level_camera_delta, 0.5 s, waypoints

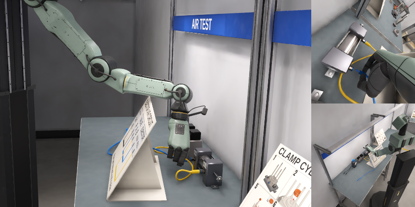R 100 524 1387, -11 94 33, -3 33 -95, 0, tips 24 44 127, 25 68 130, 8 54 76, -14 52 67. Base. Camera 565, 1 21 98, 100 -3 0

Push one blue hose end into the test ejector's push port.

R511496503507494498500t500517492i505479484m500499501r500500500 B500500500
